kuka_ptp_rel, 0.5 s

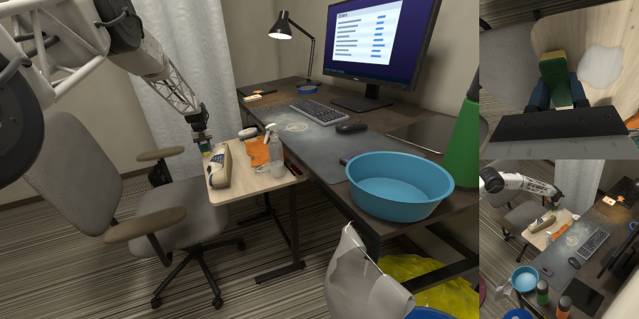R joints -76 56 12 61 0 51 165, 298 1093 30, 0 0 -100, 100 1 0, 34. Camera 318 62 501, 12 86 -49, 96 -23 -16

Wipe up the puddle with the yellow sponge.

PTP_REL {A1 1.00, A2 0.69, A3 -0.19, A4 -0.90, A5 0.05, A6 0.39, A7 -1.07}
GRIP(29.9)
